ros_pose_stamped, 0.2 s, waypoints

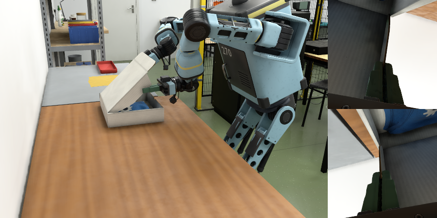R 528 -218 177, 83 2 -55, 1 100 4, 2. L 545 64 155, 100 4 -8, -4 100 -3, 3. Base. Camera 835 1349 561, -26 -90 -35, -96 28 0
right_pose: {position: {x: 0.5279, y: -0.2182, z: 0.1773}, orientation: {x: 0.011, y: 0.880, z: 0.015, w: 0.474}}
right_gripper: {position: 0.0023}
left_pose: {position: {x: 0.5453, y: 0.0640, z: 0.1548}, orientation: {x: -0.026, y: 0.736, z: 0.005, w: 0.677}}
left_gripper: {position: 0.0026}
base: {forward: 0.0000, left: 0.0000, turn_left: 0.000}

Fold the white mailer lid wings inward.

right_pose: {position: {x: 0.5275, y: -0.2193, z: 0.1747}, orientation: {x: 0.013, y: 0.882, z: 0.015, w: 0.471}}
right_gripper: {position: 0.0030}
left_pose: {position: {x: 0.5450, y: 0.0644, z: 0.1533}, orientation: {x: -0.032, y: 0.733, z: 0.008, w: 0.680}}
left_gripper: {position: 0.0031}
base: {forward: 0.0001, left: 0.0002, turn_left: 0.000}
